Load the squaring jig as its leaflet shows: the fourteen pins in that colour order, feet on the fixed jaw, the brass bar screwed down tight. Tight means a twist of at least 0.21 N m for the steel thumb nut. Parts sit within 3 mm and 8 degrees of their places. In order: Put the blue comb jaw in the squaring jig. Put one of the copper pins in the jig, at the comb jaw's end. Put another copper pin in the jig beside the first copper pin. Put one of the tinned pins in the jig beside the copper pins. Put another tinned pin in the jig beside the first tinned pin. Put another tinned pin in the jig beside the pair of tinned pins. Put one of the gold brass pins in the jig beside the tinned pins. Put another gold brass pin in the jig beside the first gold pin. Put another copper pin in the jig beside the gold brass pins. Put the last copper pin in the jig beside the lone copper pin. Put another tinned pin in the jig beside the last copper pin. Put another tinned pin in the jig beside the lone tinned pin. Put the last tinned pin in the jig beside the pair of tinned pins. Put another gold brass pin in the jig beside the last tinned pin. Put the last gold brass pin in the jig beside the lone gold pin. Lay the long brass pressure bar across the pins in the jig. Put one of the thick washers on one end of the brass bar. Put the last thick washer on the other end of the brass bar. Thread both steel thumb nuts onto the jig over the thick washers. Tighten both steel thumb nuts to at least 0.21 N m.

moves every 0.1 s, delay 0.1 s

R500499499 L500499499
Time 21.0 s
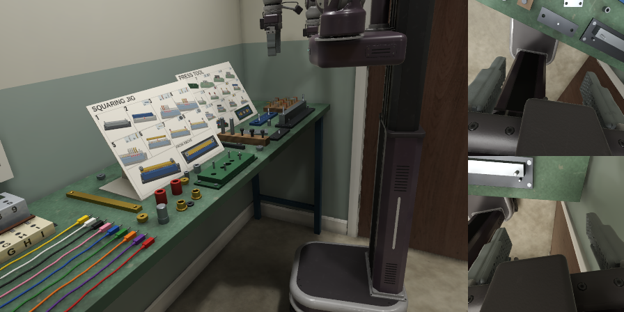C522 R592547672500600500526500597094e594434630 L534533565500600500526500597094e555423524

B501501503
B505505512
B509510523
B513515534
B517520545
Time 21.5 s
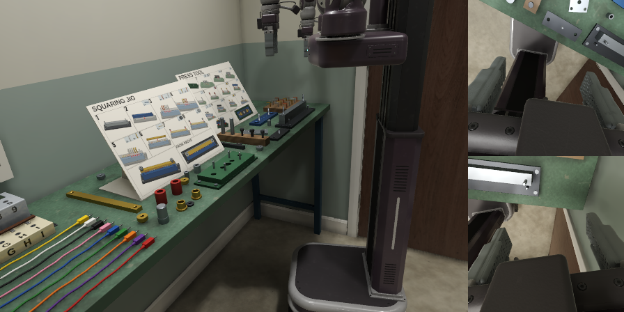C522 R582547670500600500521500598094e588434628 L530533560499600500521500598094e553423521

B521525554
B523528562
B525531568
B526533572
B527534575
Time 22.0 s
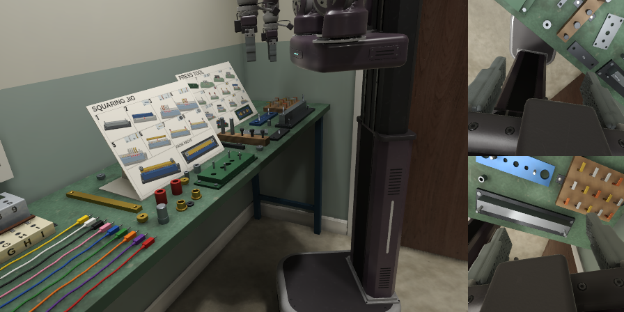C522 R535547650500600500498500600094e553434612 L510533531500600500498500600094e542423500

B528534576
B527533575
B526532572
B525530566
B523527560
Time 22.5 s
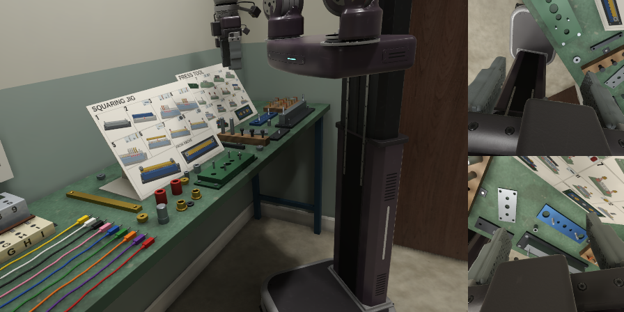C522 R486547611500600500470500595094e514434581 L495533490500600500470500595094e536423470

B519524552
B516519543
B512514533
B508509521
B504504509
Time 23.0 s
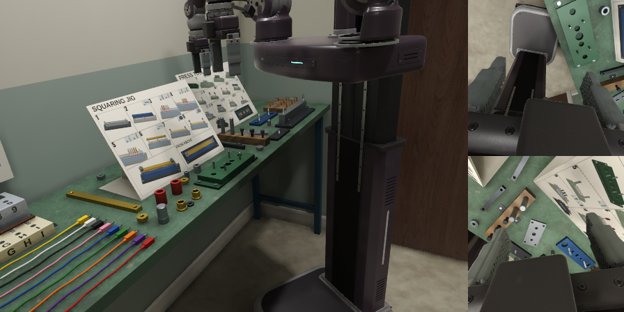C522 R464547582500600501454499589094e494435555 L493533464500600500454500589094e536423450

hold
hold
hold
hold
hold
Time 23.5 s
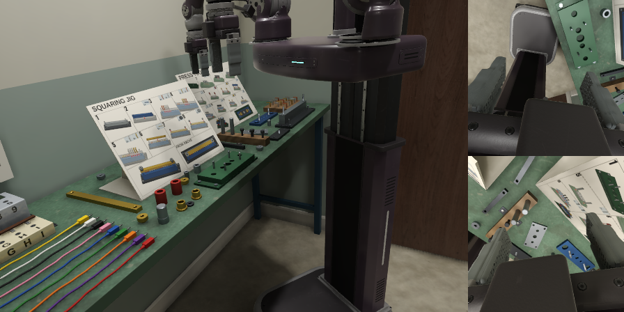C522 R463547582500600500454500589094e492435552 L493533464500600500454500589094e536423448

R477494492500492500460
R453490487500484500460
R445491483500481500460
R445494479500481500478
R446501471499482501500
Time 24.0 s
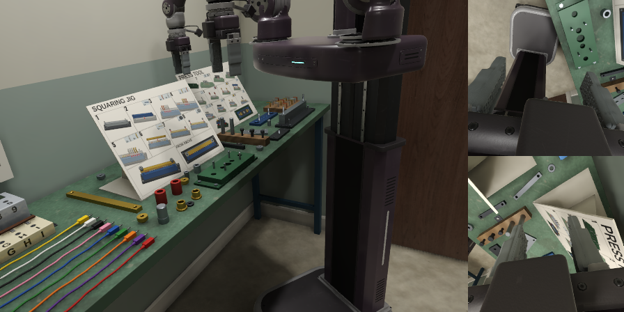C522 R444544576501600501435500576041e485437549 L493533464500600500454500589094e536423448

R449508465499483501500
R452515464500483501500
R457523465500484501500
R469532473500490502500
R481540482500496502500
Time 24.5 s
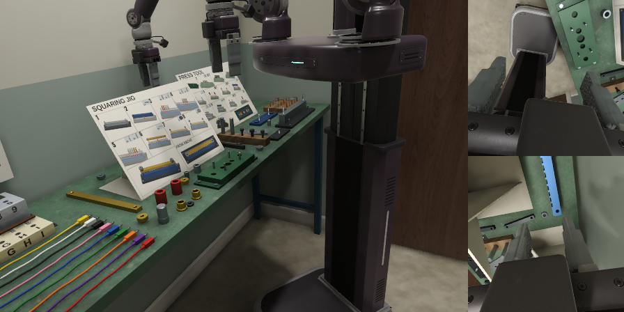C522 R417552557501600501415501552040e468448540 L493533463500600500454500589094e537423448

R489544488
R494546490499499501500
R496547491
R496544492
R498527495
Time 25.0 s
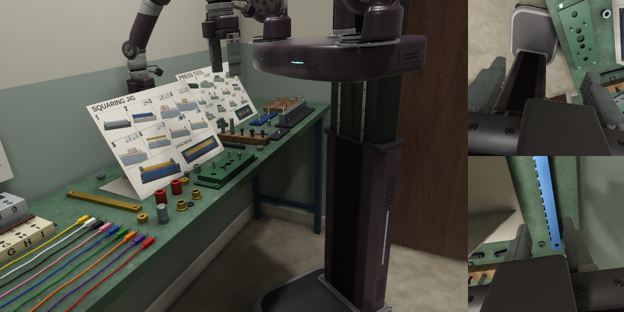C522 R411578551501600500413501550040e457468538 L493533464500600500454500589094e537423448

hold
hold
hold
hold
hold
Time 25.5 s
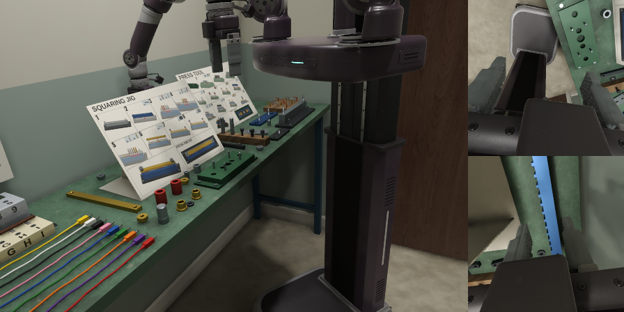C522 R411582550500600500413500550040e455473538 L493533464500600500454500589094e537423448

hold
hold
R502498499
hold
hold
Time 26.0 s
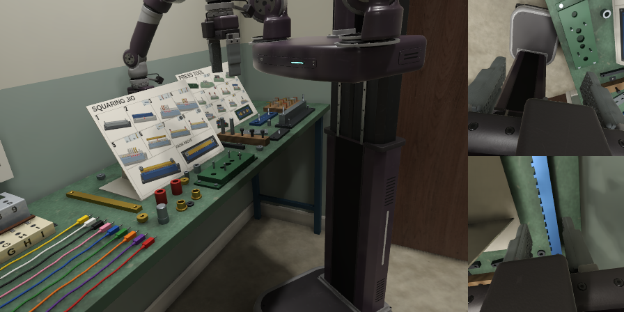C522 R411582550500600500413500550040e455473538 L493533464500600500454500589094e537423448

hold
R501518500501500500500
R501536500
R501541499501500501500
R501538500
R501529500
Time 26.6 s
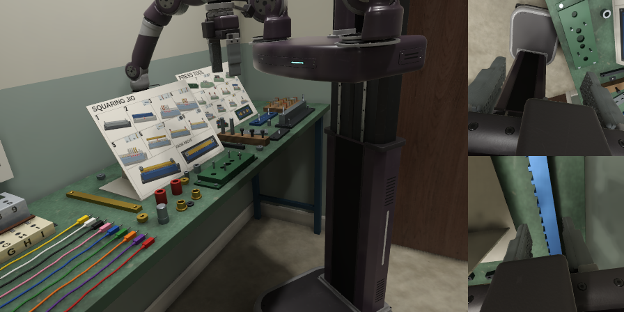C522 R411595550500600501413500550040e453484538 L493533464500600500454500589094e537423448

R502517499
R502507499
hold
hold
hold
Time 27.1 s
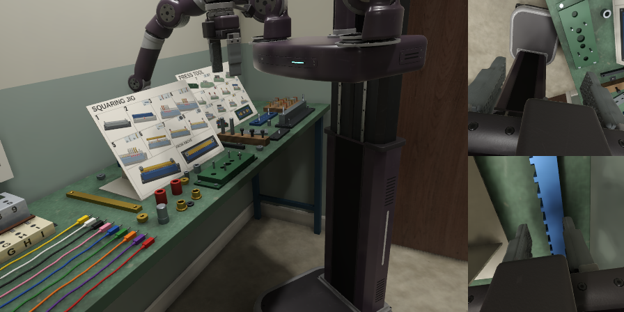C522 R410603550498600501413498550040e453492538 L493533463500600500454500589094e537423448

hold
R505481500
R505459500
R501447500
R502450499
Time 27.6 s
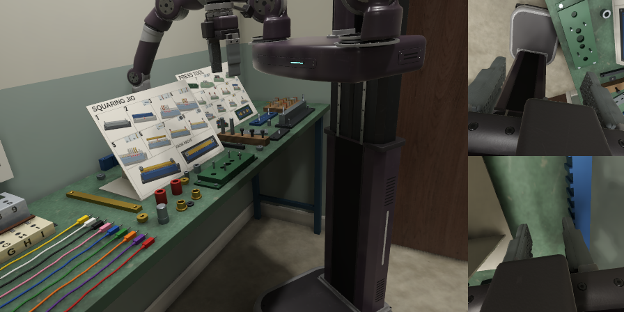C522 R410595550499600501413498550040e454484538 L493533464500600500454500589094e537423448

R501469499
R501489499
hold
hold
R490506493504500505492
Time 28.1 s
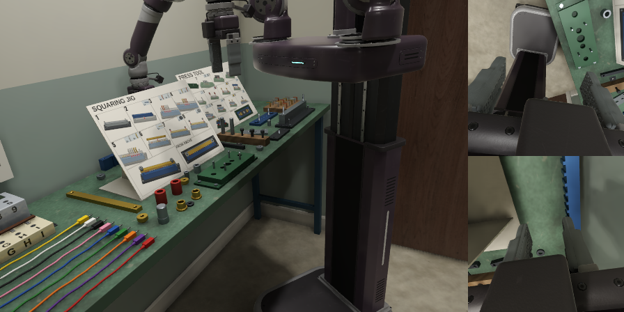C522 R411582550499600501413499550040e456473537 L493533464500600500454500589094e536423448

R480513487507500511500
R476516485508501514500
R476517485508501514500
R480518488506500512500
R485519492504500508500
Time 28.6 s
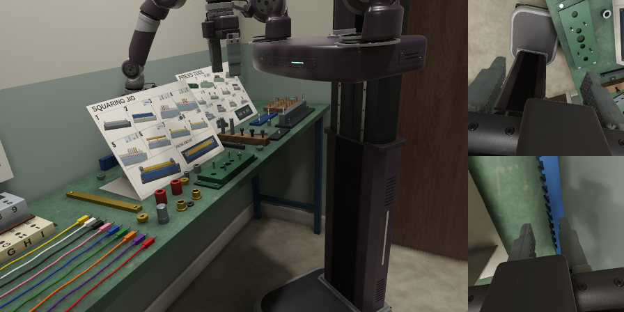C522 R400589544482598512416478549032e454479530 L493533463500600500453500589094e537423448

R490520498502500505500
R495519501
R497510501
R500502500
hold
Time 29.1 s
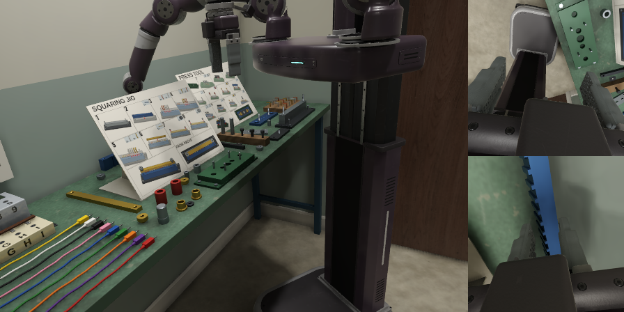C522 R395599543474595516418470548032e452490528 L493533464500600500454500589094e537423448

hold
hold
R501499500
R501500500
R500502500
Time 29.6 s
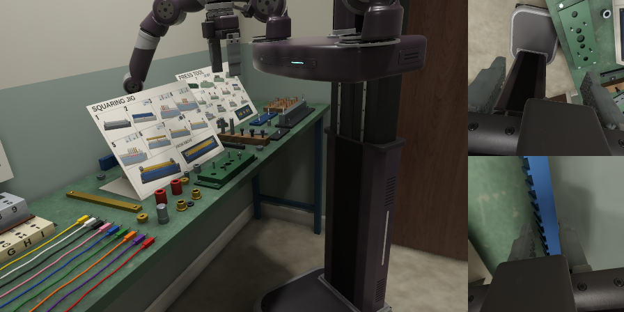C522 R395599543474595516418470548032e452490528 L493533464500600500454500589094e537423448

R499503500
R499504501
R500504501
R500504501
R500504500
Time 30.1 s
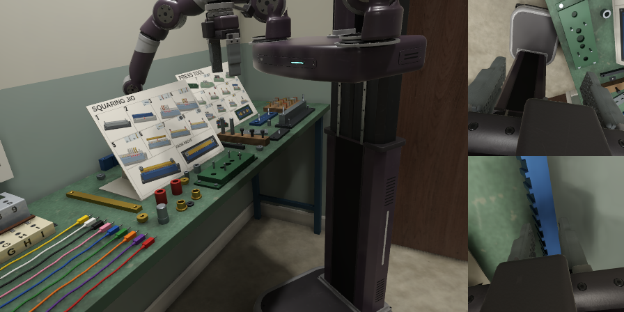C522 R394602544474595516418470548032e452493528 L493533464500600500454500589094e537423448

R500503500
R500503500
R500504501
R499504501
R500503500
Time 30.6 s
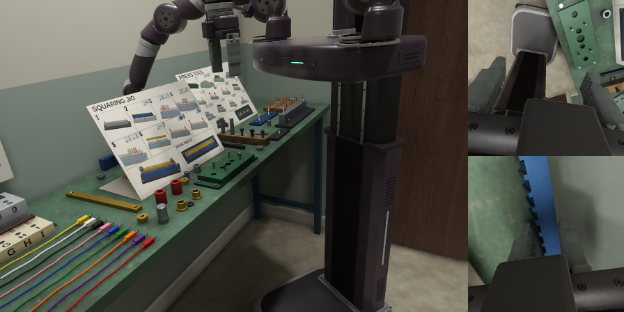C522 R393605544474595516418470548032e452496529 L493533464500600500454500589094e537423448

hold
hold
hold
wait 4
R502498499501500500478
hold
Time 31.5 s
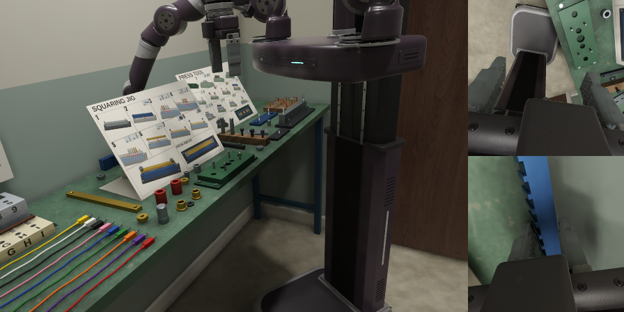C522 R393606544474595516418470548032e452497529 L493533464500600500454500589094e537423448

R501498500500500500500
hold
R504498500
R509495500499500498500
R515495502498500496500
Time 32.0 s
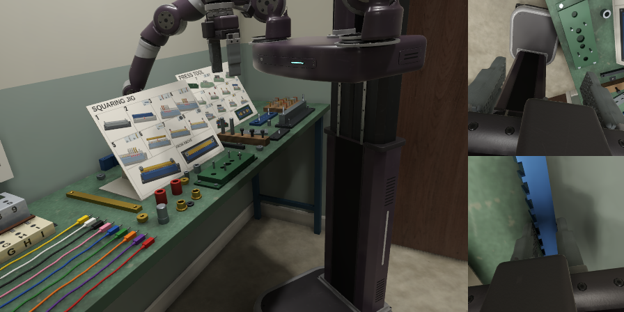C522 R393605544474595516418470548026e452497529 L493533464500600500454500589094e537423448

R520496503497500495500
R522497503496500494500 L502499500
R523498502496500494500
R518498501497501495500
R509498500
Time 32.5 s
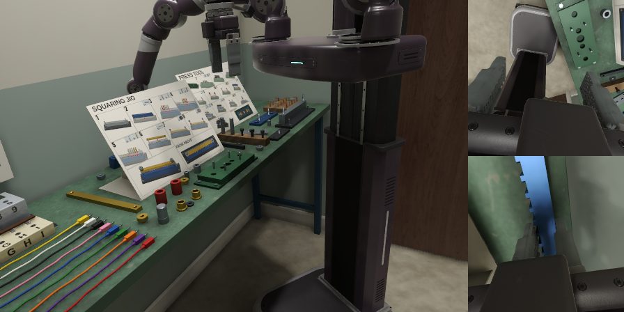C522 R403604546483598510415481550024e452492532 L493533464500600500454500589094e537423448

hold
hold
hold
R504483500498500497500 L503499480500493500500
R507467500497499494500 L505499461500486500500
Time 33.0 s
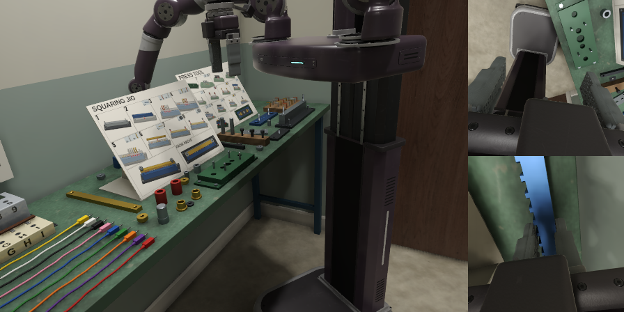C522 R405604546486599509415483551024e452491533 L493533464500600500454500589094e537423448

R507448498496499494500 L507499454500484500500
R510438497496500493500 L507500454500483500500
R508433499497500495500 L507499455499483500500
R506433500498500497500 L506499455499484500500
R503434501 L505499455499484501500
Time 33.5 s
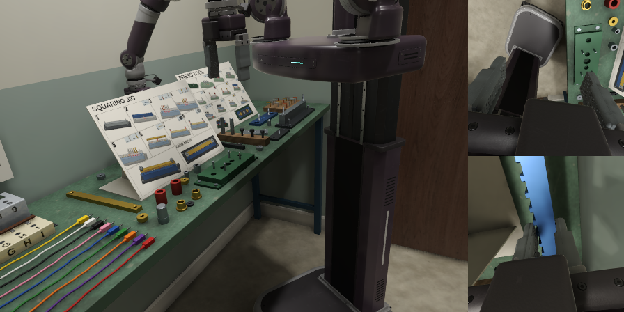C522 R409579545498600502414497550024e455469534 L496533440500600501429500571094e539421437

R502434500 L506500455499483500500
R503433499 L506500455499483500500
R506434497500501500500 L506499457499485500500
R517441490500507500500 L504499473499491500500
R529452482500515501500
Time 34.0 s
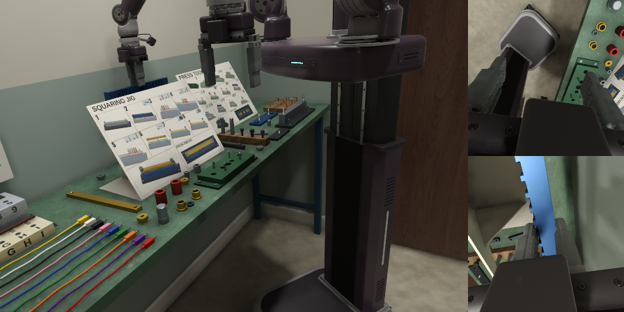C522 R411544545500600501414499551024e466446532 L498533416500600502411499546094e541421427

R542466474500521500500 L502499498
R548479469500526500500
R541489471500530500500
R530494477499533499500
R523496482499536499500
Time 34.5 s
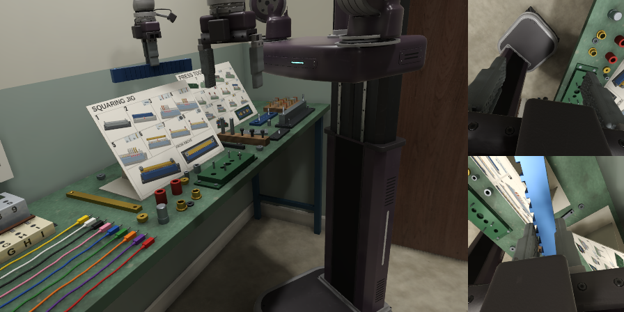C522 R432530532498600502445497583024e485428524 L499533414500600501410500544094e540421426

R520497484500537500500
R520497484500536500500
R521497484499536500500
R521497483499536500500
R520497483500536500500
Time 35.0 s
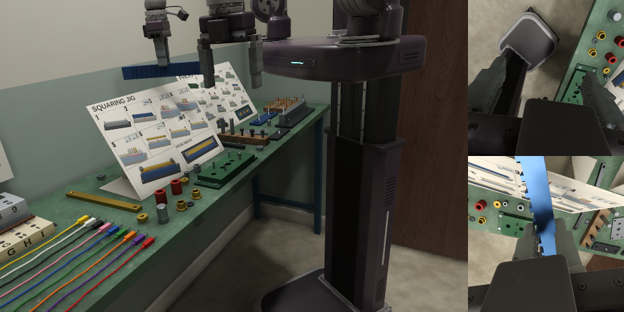C522 R443530523499600501514499599024e493424520 L498533414500600500410500544094e540421426

R520497483500536500500
R519498484500536500500
R519498484500536501500
R520498484499536501500
R520498484499536500500
